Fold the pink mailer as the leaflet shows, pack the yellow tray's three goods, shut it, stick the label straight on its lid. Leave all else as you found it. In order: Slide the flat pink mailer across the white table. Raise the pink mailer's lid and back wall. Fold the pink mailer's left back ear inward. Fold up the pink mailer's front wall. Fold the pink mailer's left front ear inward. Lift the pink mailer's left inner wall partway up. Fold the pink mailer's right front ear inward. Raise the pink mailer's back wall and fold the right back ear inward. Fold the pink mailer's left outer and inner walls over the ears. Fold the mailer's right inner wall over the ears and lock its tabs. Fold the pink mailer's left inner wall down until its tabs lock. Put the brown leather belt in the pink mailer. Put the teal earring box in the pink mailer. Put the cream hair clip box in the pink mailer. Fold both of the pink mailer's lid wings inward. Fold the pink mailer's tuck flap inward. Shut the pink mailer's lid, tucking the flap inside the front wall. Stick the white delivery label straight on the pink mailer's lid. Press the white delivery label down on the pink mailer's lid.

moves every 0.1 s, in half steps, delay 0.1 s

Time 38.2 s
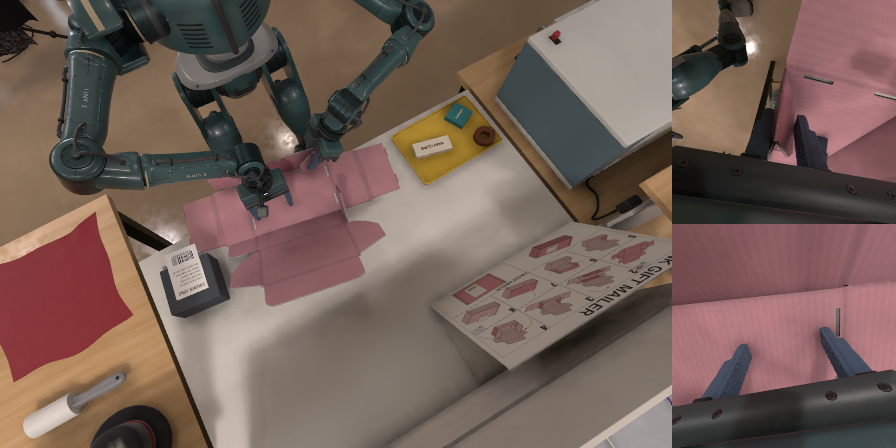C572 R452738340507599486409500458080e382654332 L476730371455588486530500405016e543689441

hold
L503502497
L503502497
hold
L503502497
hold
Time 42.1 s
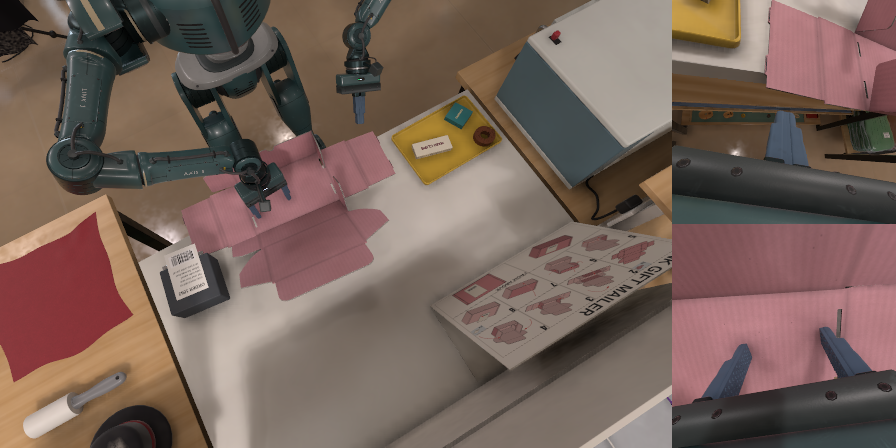C572 R451738343509599487416500446080e380654332 L511737403503569428405479475000e548663496

hold
L508516478503498495500
L514530457508494491500
L517538445511492488500
L515530449511494491500
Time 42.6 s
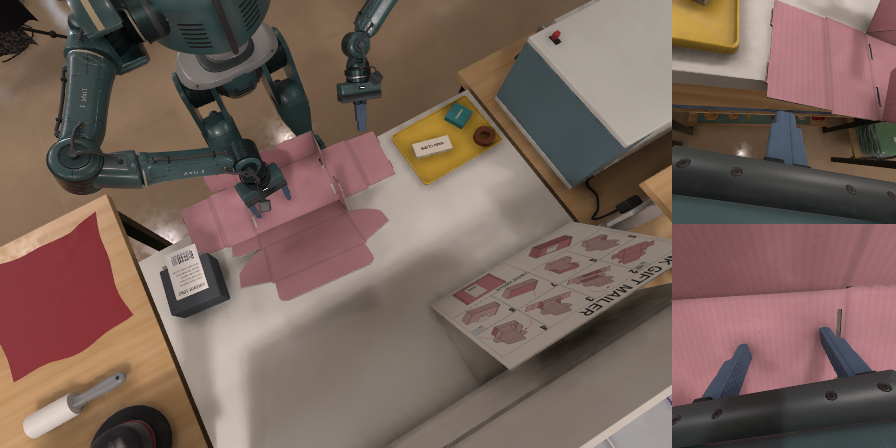C572 R451738343509599487416500446080e380654332 L513743395511573432405487471000e549673489

L507490461505506503500
L496448473501518520500
L483424475498524530500
L471422477500524531500
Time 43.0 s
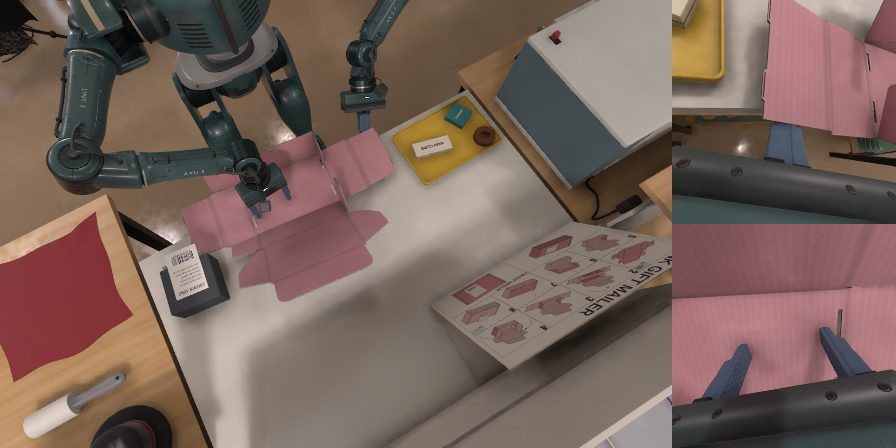C572 R452738343509599486416500446080e381654332 L512733390492574433405474482000e550669488

L460428479504520530500
L451432478508516529500
L444438476512510524500e511496463
L439444472517504515500
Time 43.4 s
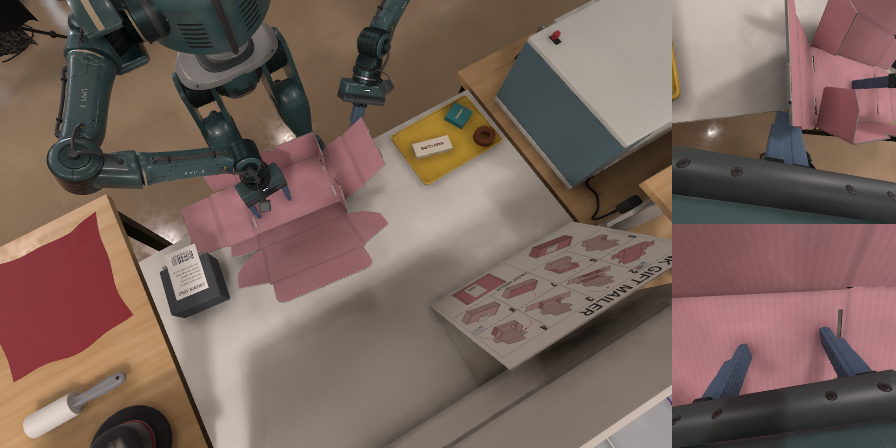C572 R452738343509599486416500446080e381654332 L503721387474574439410459488000e552665485

L437448466526494497500
L444454466529484482500
L466468474519486482500
L493488488505494493500
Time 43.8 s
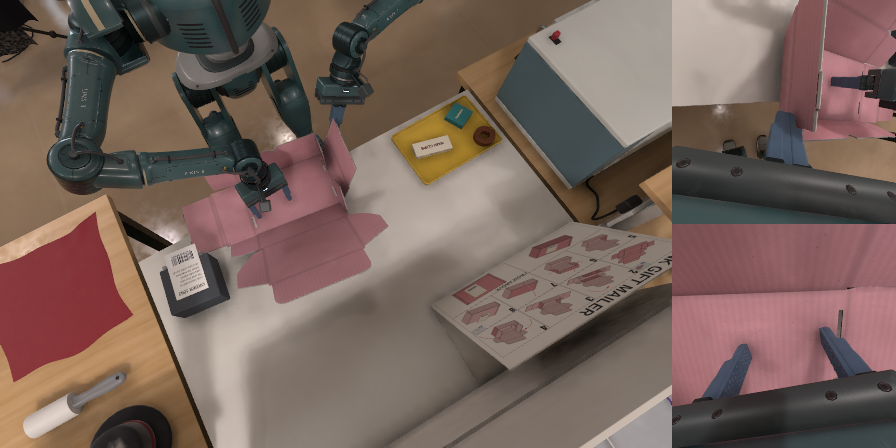C572 R452738343509599487416500446080e381654332 L492712381483585451408468476000e554669462

L524520511487508513500
L550540529472518523500
L561540540471514516500
L553524542478504502500
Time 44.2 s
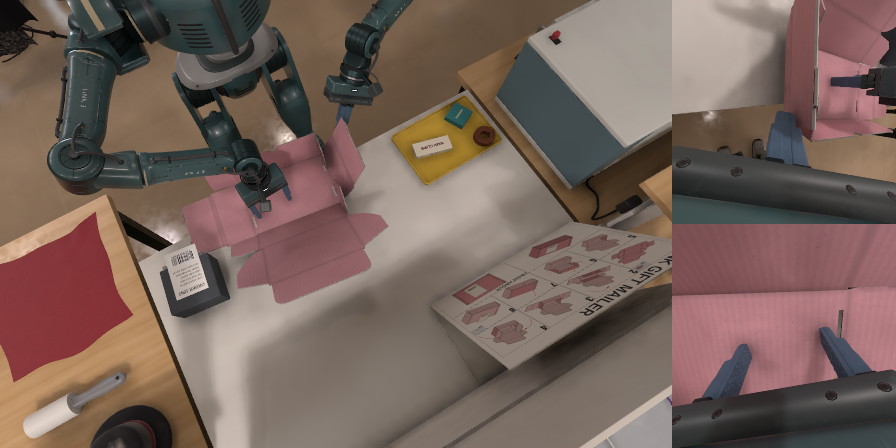C572 R452738343509599486416500446080e381654332 L500718386471576441411457488000e552665483

L535488549490502498500
L516460554503502500500
L476450522523500499500
R494522508 L439456482543498496540
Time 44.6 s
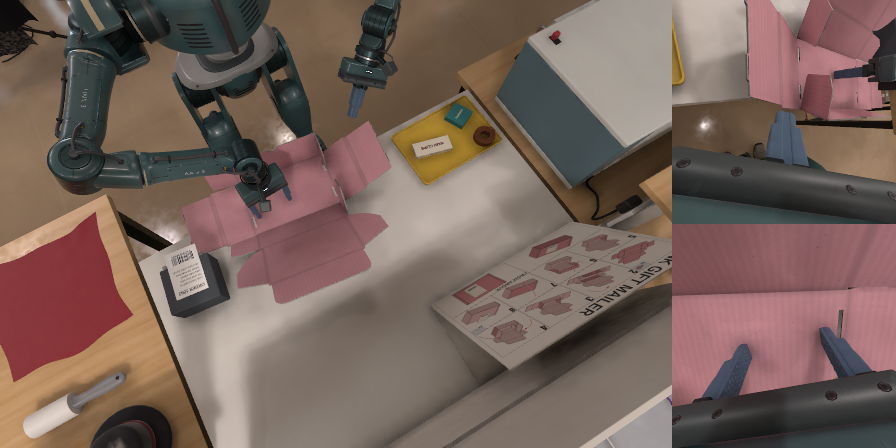C572 R452738343509599486416500446080e381654332 L503712395471577442410457488000e549658493

R492488506505496503500e497484500 L423462457545490486540e540552308
R489440506e486458501 L427466451532482476540e518528284
R490394503503500500500e473440504 L436474441521480472540e488510286
R482382510503506500500e464440506 L448492421522484477540e462502301
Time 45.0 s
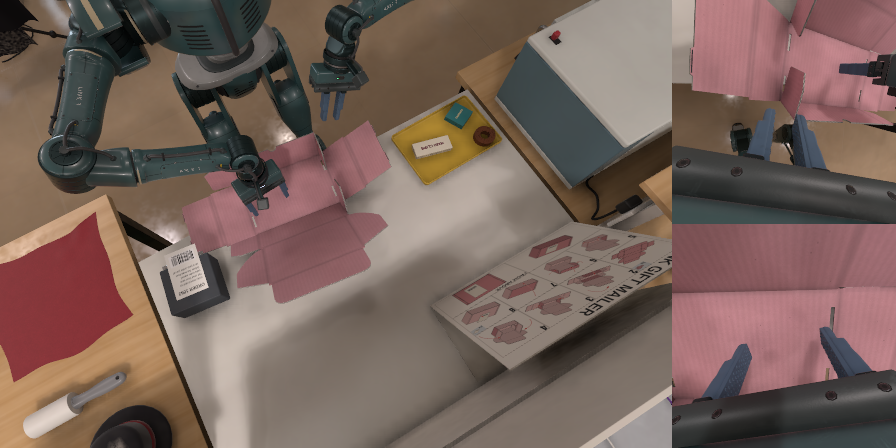C572 R450723344508599489416501446080e378647333 L487705383490593463408478469035e553665452

R472406513510522500460e459452507 L459510402526490481540
R458444521523548499460 L465518394527494486540
R446474529533570499460 L466524398526496487500
R438488535537578498460 L467534406522496490500
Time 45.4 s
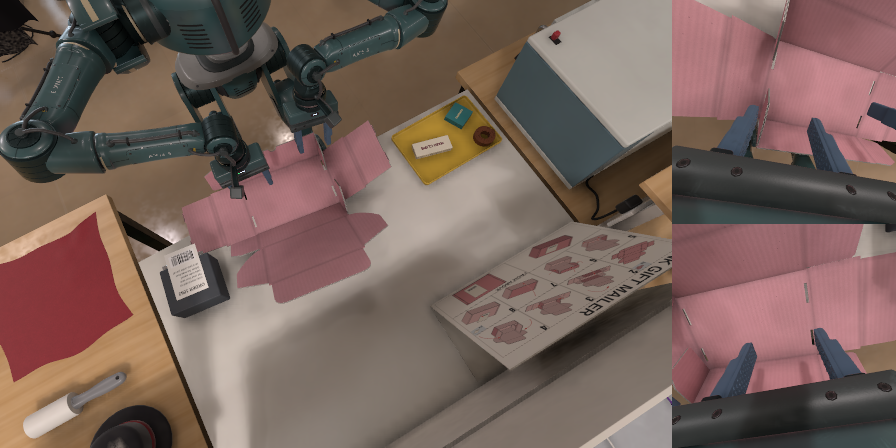C572 R441712348507600502402507482054e367641334 L480709362502598482408495461071e540665420

R435494537537578498460 L468554420516498492500
R436498539537576498460 L472580443507498497500
R440502541537578498460e410516529 L478602466
R443508544536578499500 L489612486
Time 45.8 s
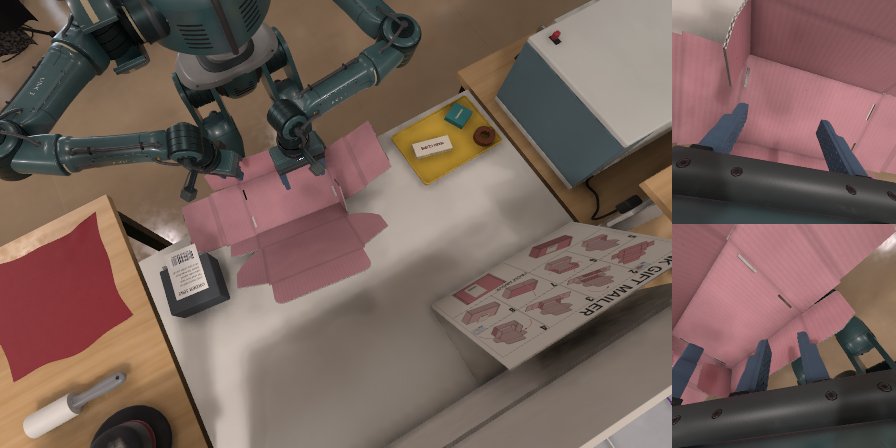C572 R428712357516596523408506539018e348645338 L475726351506599488409500460080e528670408

R444512545536578499500 L496598495e488544504
R443514547536576499500 L500566500e497524505
R446516544536576499500 L500538500e498514504
R452524542534576498500 L501528502500500500500
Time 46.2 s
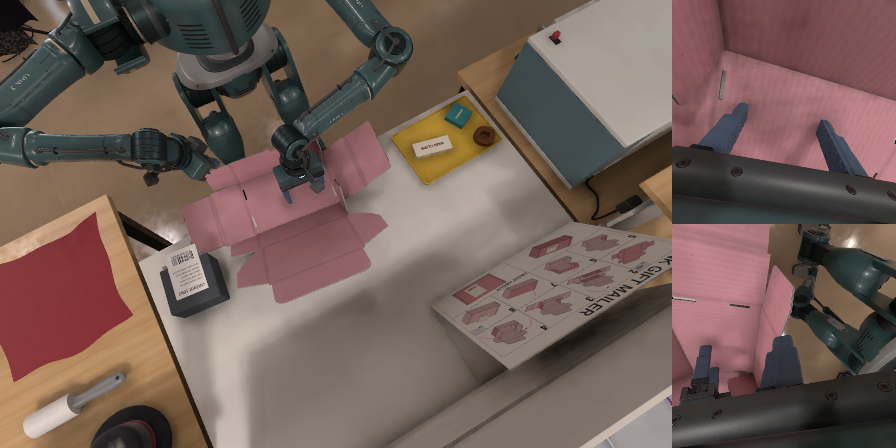C572 R417714365530590532437493578000e328651350 L475737351505599487408500460080e526676409

R462548533527560499500 L501524502
R477590519516530500500
R491598508506508501500
R497558500
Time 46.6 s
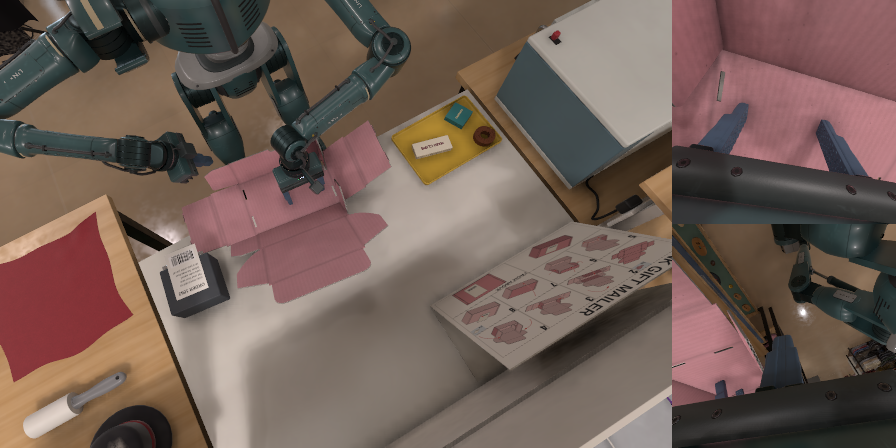C572 R412729371540585534461482590000e320656357 L475737351507599487408501460080e526677408

hold
R500500497
hold
R504498486494502499514
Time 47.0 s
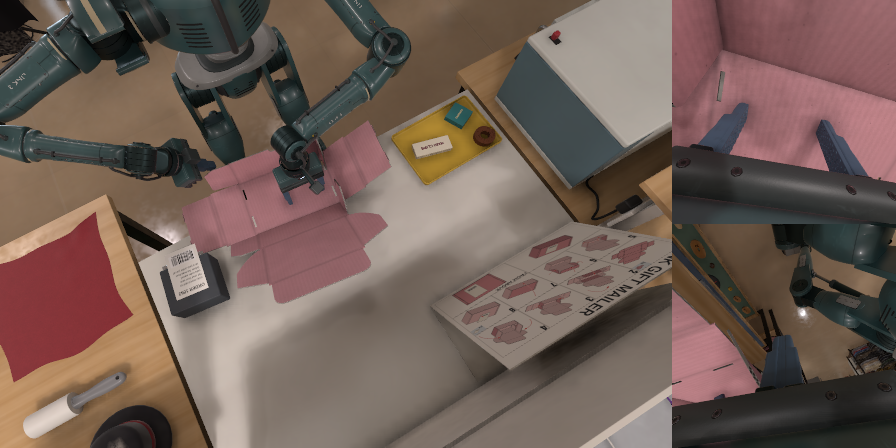C572 R412731371540585534460483590000e321657356 L475737351507599487408501460080e526677408

R510496461485504497512
R514494445478504495525
R514494445478504495500
R513494456482504497523
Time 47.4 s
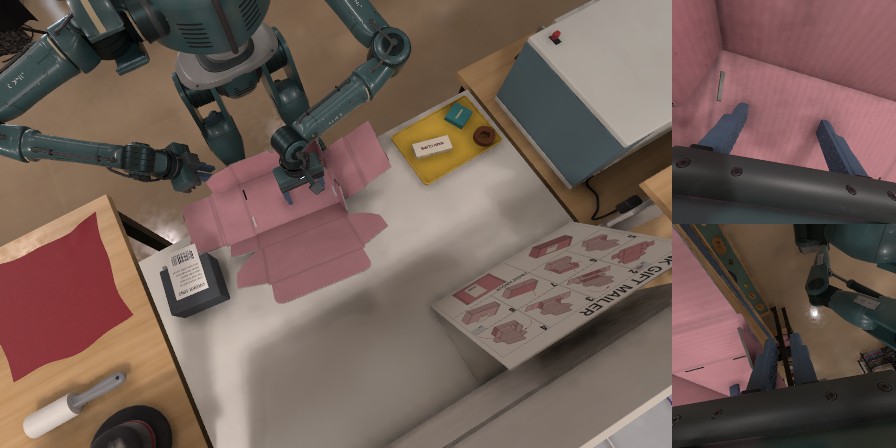C572 R414730362543588521463496593025e320656357 L475737351507599487408501460080e526677408

R516494472
R516492485497500500521
R515492490
R522492492500500500517e519490479
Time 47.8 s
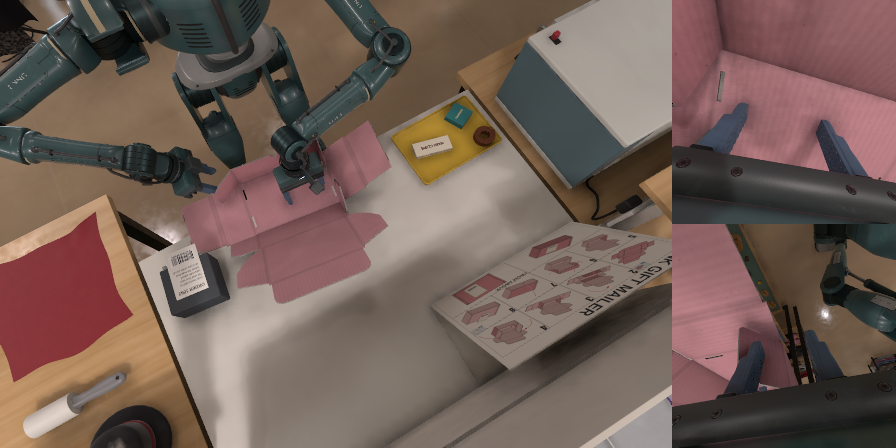C572 R416728358543588517463500593054e322656355 L475737351507599487408501460080e526677408

R535492495
R545492502500500500507
R554492513
R556496521
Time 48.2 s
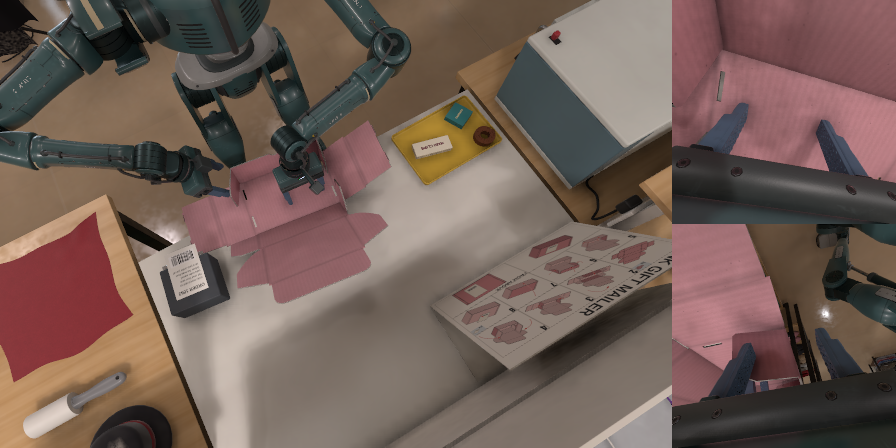C572 R426726359543588517463500593070e331655348 L475737351507599488408501460080e526677408

R554504528500500500497
R550514521500500500485
R550526498
R540528486502500499460
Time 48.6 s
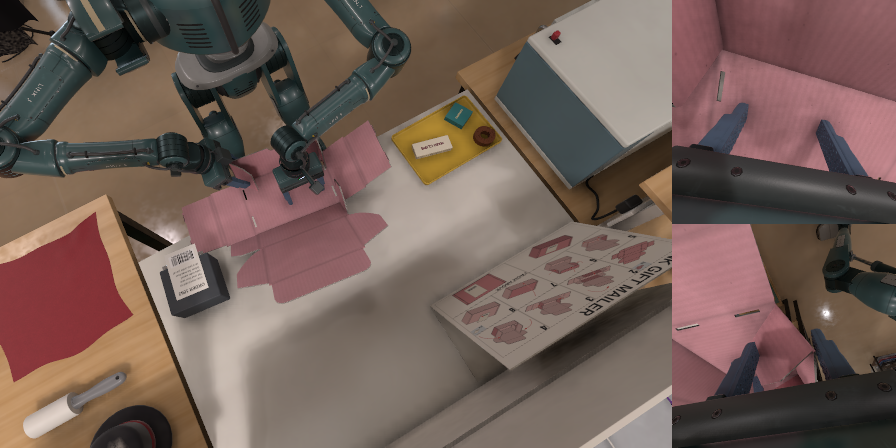C572 R436729362543589517463500593055e342656340 L475737351507599487408501460080e526677408

R521518491502500499460
R504506499499500498460
R498502504499500498462
R498502504
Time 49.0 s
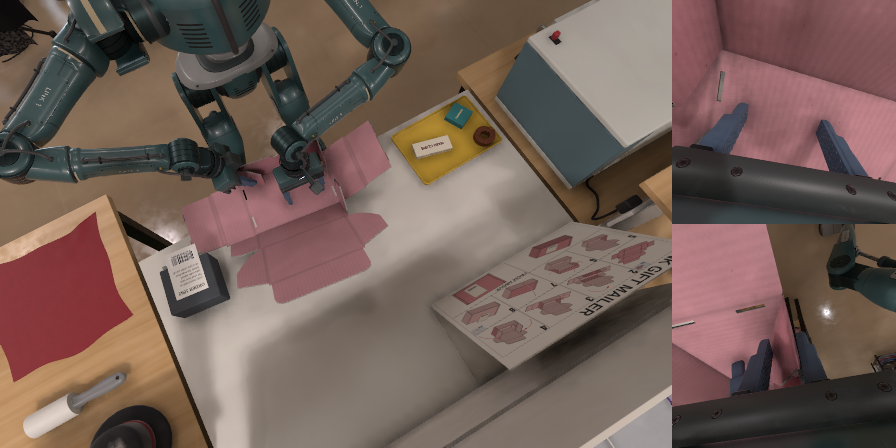C572 R438731362544588517463500593020e345657339 L475737351507599487408501460080e526677408

R500502503
R500502497
R500502497
R499502498
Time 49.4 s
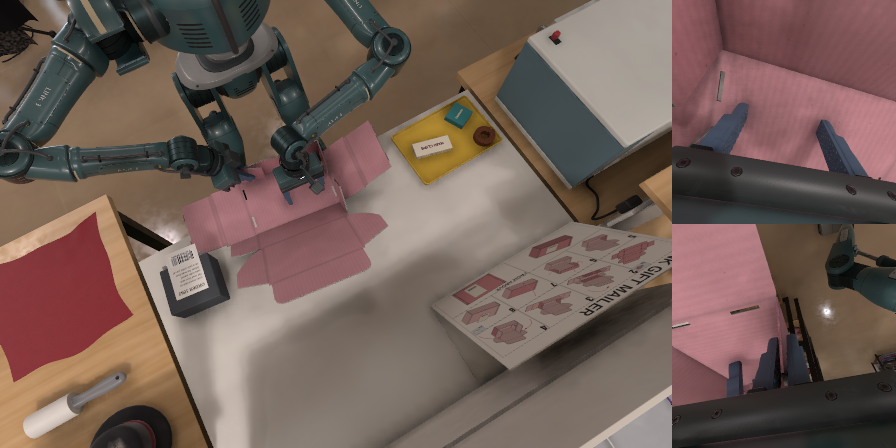C572 R438731363544588517464500593008e345658339 L475737351507599487408501460080e526677408

hold
hold
R516502507e515520496 L516518510
R532502518501496502500e520558496 L531514519
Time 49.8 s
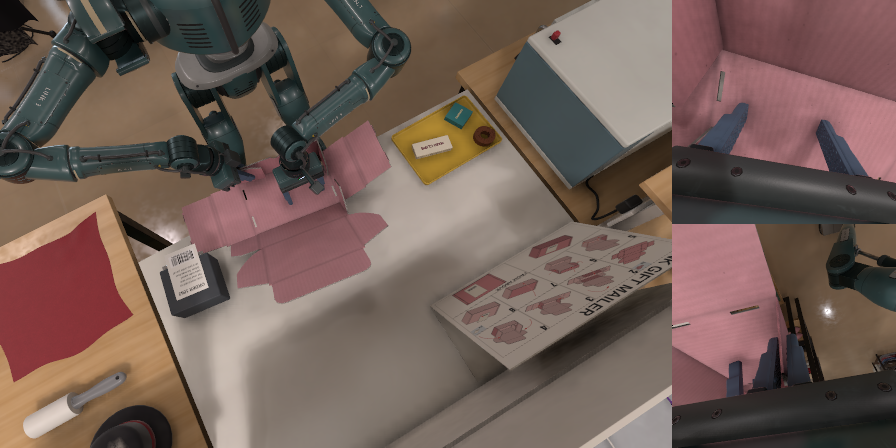C572 R438731363544588516465500593008e345659339 L476737351507599487408501460080e526677409

R543502522e527586501 L543514524500498503500
R549502519502492499500e536570499 L550512526500494503500
R551500518502490499500e548542492 L553512527500492503500
R554502518500488500500 L556514527500492503500
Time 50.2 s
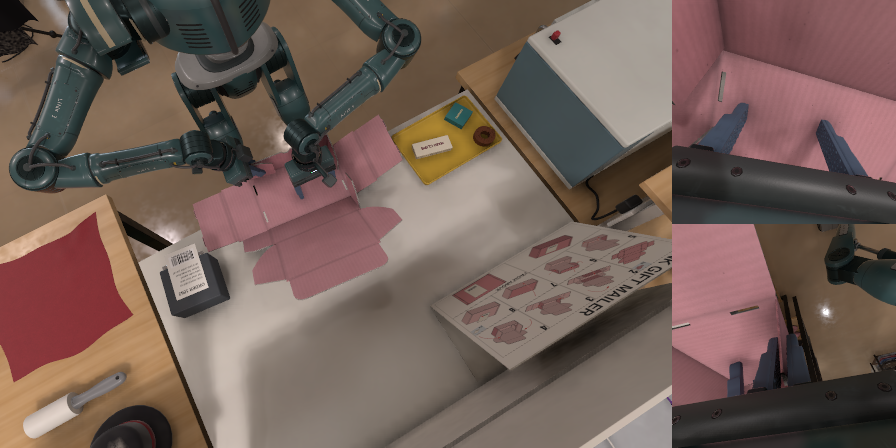C572 R448731367542589518461500592008e352672339 L486737356507599487410501457080e533676415

R552500520500488497500 L555514530500492503500
R551500518502488499500 L552514530500492503500
R551500518502488499500 L551514528500492503500
R551500518502490499500 L552514530501490504500
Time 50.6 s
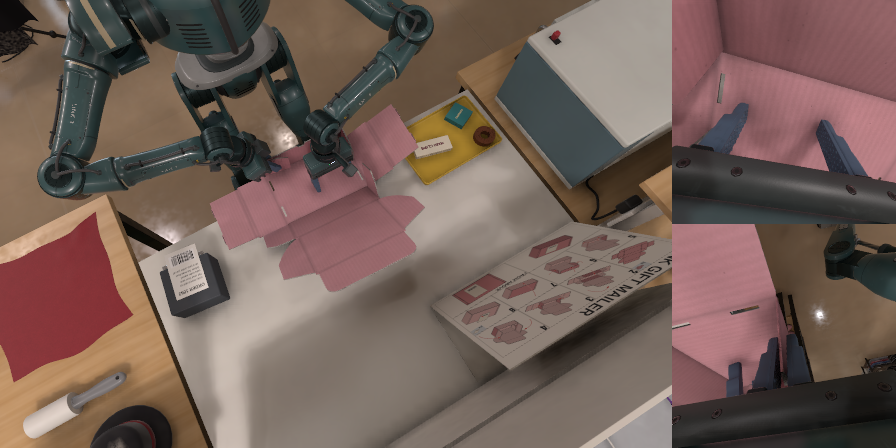C572 R457731370541589521456500590008e364675336 L495737361508599487412501452080e540675424

R554500518500490497500 L555514530500490503500
R552500517500488497500 L555514530501492502500
R543500514502490499500 L545516523500494503500
R525500508 L524522514
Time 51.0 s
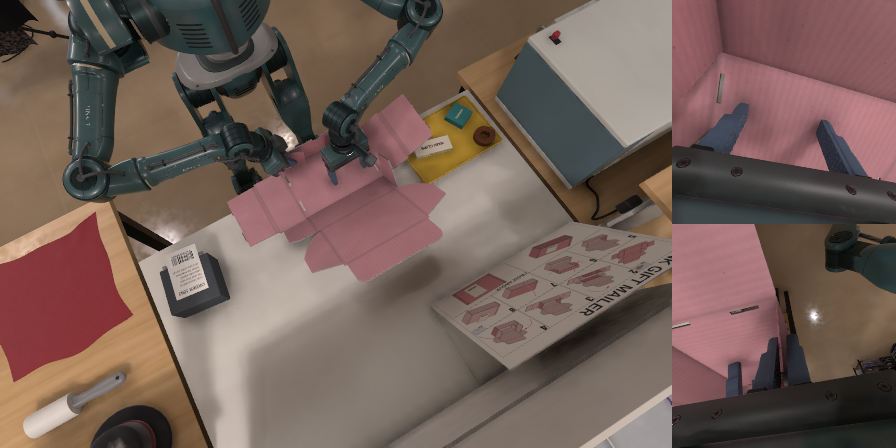C572 R466731373540589523451500587008e374676336 L505737366508599488415501447080e545674432

R508500504502496499500 L508524506500498503500
hold
hold
R505496493502496499532
R507492487
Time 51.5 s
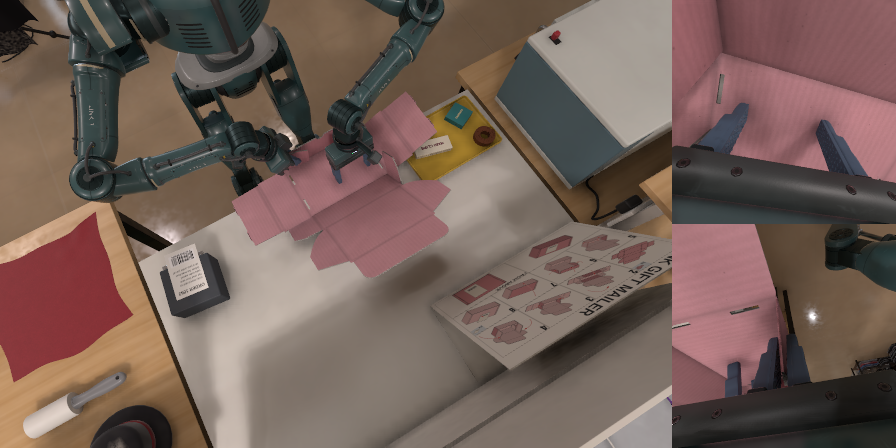C572 R467731373540589523450500587010e375677336 L506737366509599488415501447080e545674433

R506488479
R502484477502500499500
R484454474508510494500e461476496
R466426468514518489500e426470498
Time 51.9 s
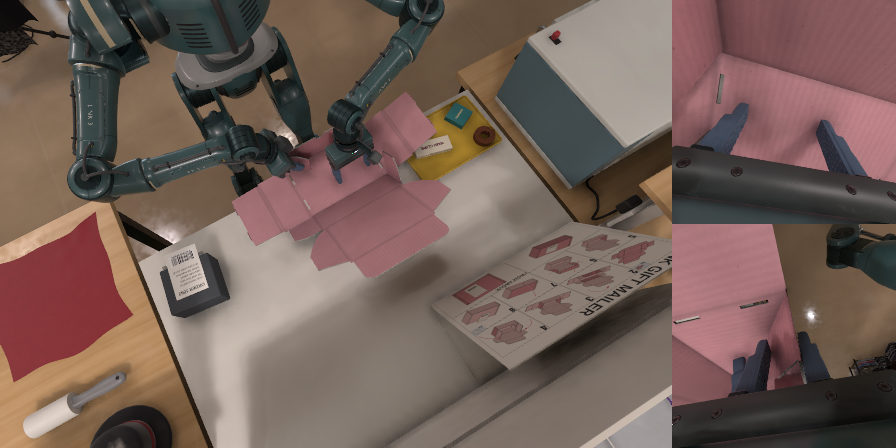C572 R467726369543587524451499587040e372674335 L506737366509599488416501447080e545674433

R460430448517522486500e410474506 Le504500505
R465452428519522485460
R471480407520522486500
R472500396520522486500
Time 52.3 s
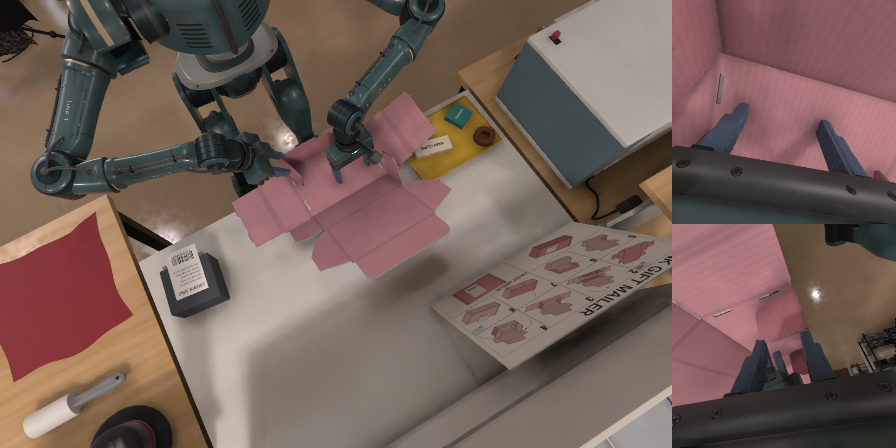C572 R460715358554580527464493593029e355671337 L506737366509599488416501446079e545673432

R477510390519524485500
R486514390519524485500 L502524506
R501520391519524485500
R518526395517522486500
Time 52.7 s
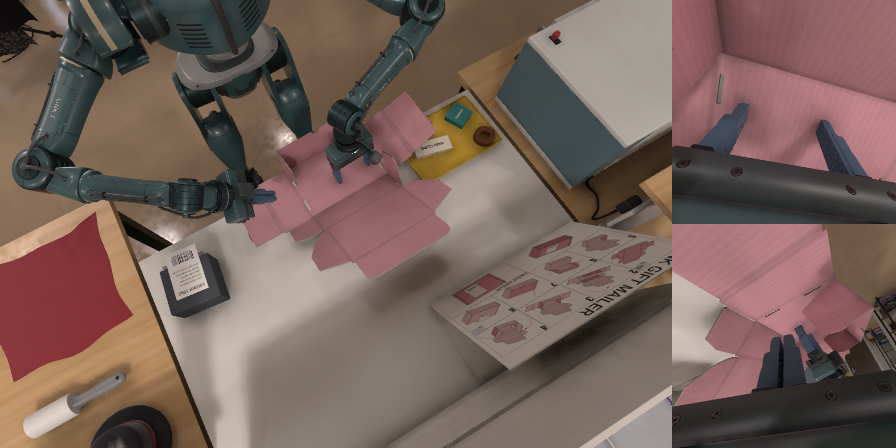C572 R455717335566570527479483596000e348675341 L506737366509599488416501446079e546673432

R529530396517522486500
R536532398518522488500e552532494
R544536415517518489500e565528491
R557542440515510490500
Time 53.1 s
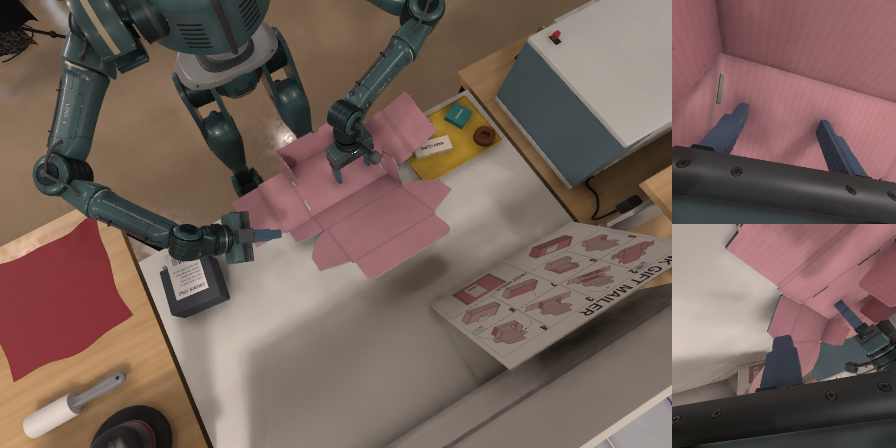C572 R461723314577559524491472596000e359681340 L506737366509599488416501446079e546673432

R576550477515498493500
R583552504513488497500
R560534513508488501500
R525514508
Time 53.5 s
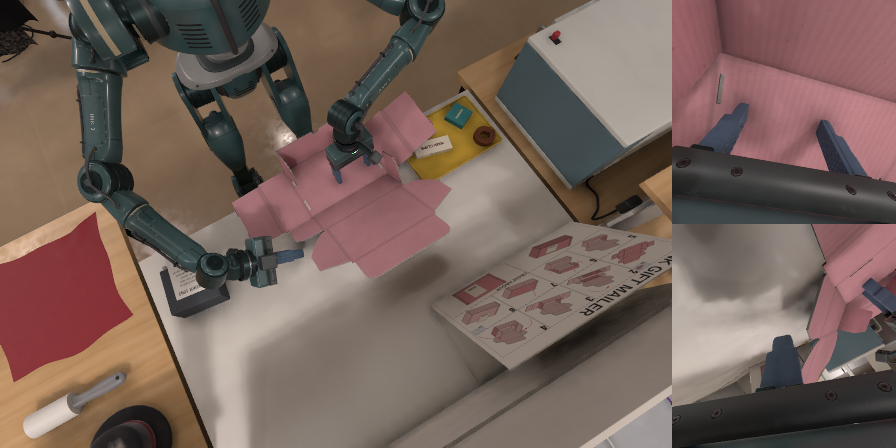C572 R475733310579553532487463592000e379688340 L506737366509599488416501446079e545673432

hold
hold
hold
hold
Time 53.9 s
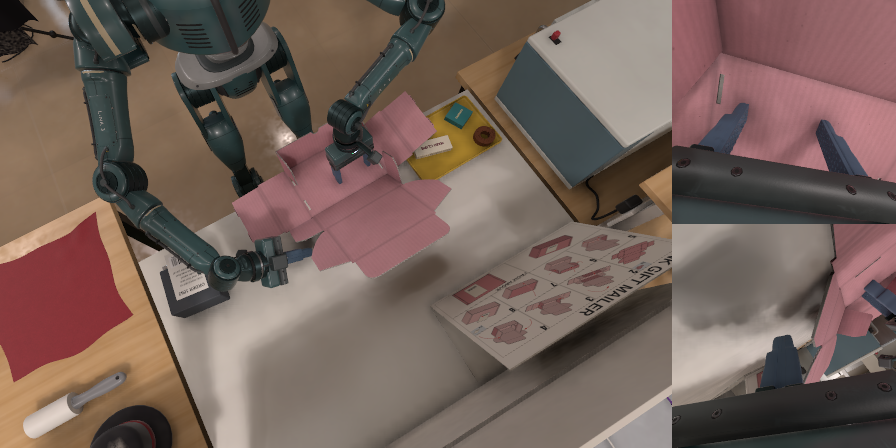C572 R476733310578553533487462592000e379688340 L506737366509599488416501446079e546673432

R504502499
hold
R504502499
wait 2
R488500520504490499515
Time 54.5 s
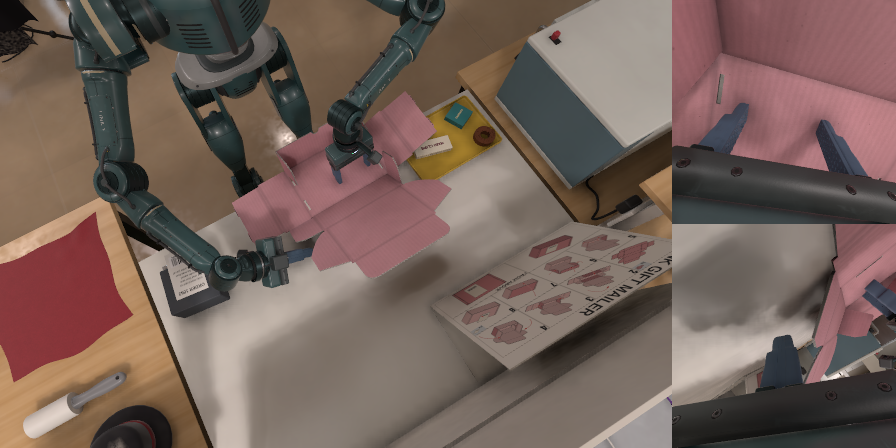C572 R477733310578553533487463592000e380688340 L506737366509599488416501446079e546673432

R476498543506480498530
R477496547506474498500
R486494540504474499537
R496494537503474500500
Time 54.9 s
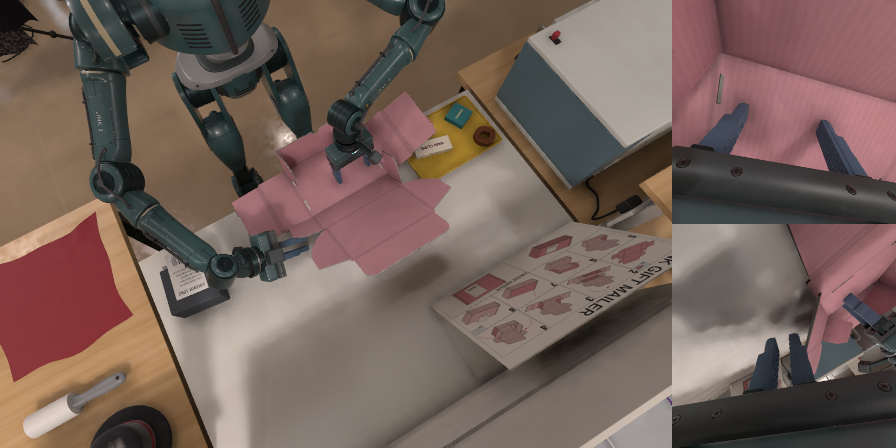C572 R472731318572551547472460587027e378688340 L506737366509599488416501446079e546673432

R505496537502476499534
R519498539502478496500
R533500543502482493522
R537498542503488487500
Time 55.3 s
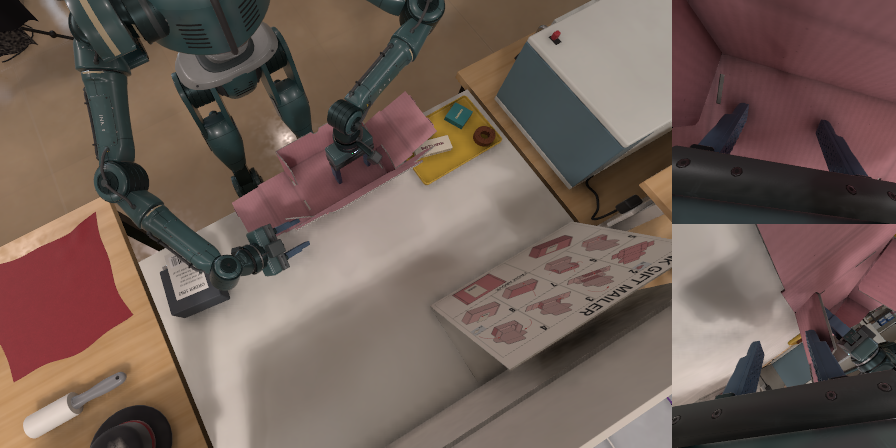C572 R473730325566548557459459582059e383688341 L506737366509599488416501446079e546673432

R535498546501494479493
R532498552493502467500e468536518
R523496551487508456474e448546524
R517494540483510454500
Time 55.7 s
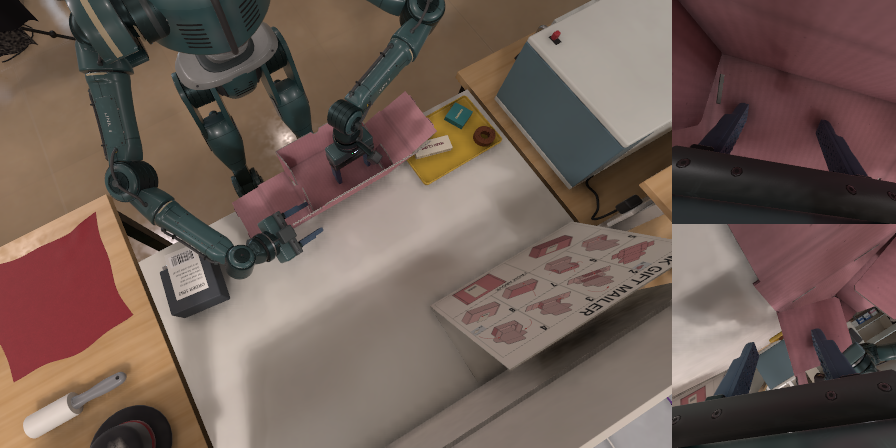C572 R480729335573537558450470581053e378695344 L506737366509599488416501446079e546673432

R516494529480506457476
R515494516481504467500
R517494512484500477480
R515498503493494488500
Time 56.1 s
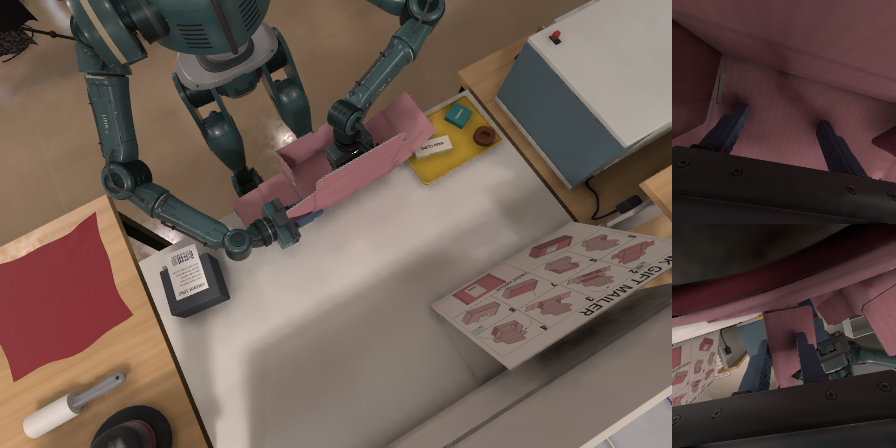C572 R483728340584522550449498586017e374703349 L506737366509599488416501446079e546673432

R512500498499488496483
R509500495503484500500
R507500497503484503500
R507500497501490502500
